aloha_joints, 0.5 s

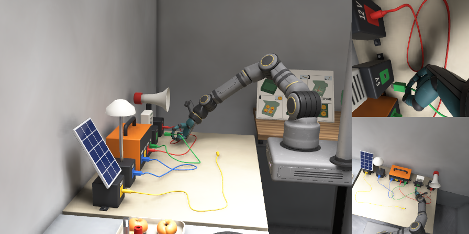R joints 69 60 49 94 0 23 98, 578 -164 52, 81 55 -19, -10 -20 -98, 0, tips 14 30 91, 16 44 93, 6 38 52. Torso joints 528. Base. Camera 326 1550 579, 13 -96 -25, -99 -14 1
[1.205, 1.041, 0.847, 1.640, -0.006, 0.396, 1.711, 0.00, 0.014, 0.030, 0.091, 0.016, 0.044, 0.093, 0.006, 0.038, 0.052, 0.528, 0.000, 0.000, 0.000]

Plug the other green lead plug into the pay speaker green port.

[1.132, 1.145, 0.805, 1.415, -0.040, 0.573, 1.659, 0.00, 0.018, 0.050, 0.078, 0.021, 0.024, 0.076, 0.006, 0.038, 0.052, 0.528, 0.000, 0.000, 0.000]
